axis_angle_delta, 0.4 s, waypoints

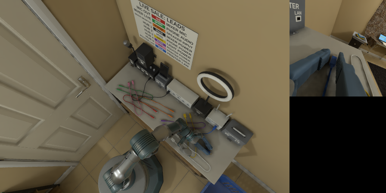R 425 -438 870, -26 -91 -33, -97 24 11, 22. Base. Camera 255 -255 2046, 27 28 -92, 45 -88 -14

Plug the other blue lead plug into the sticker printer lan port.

position: 0.0 0.0 -0.7; rotation: 0.78 0.62 0.07 1.0; gripper: 0.0
base: 0.0 0.0 0.0
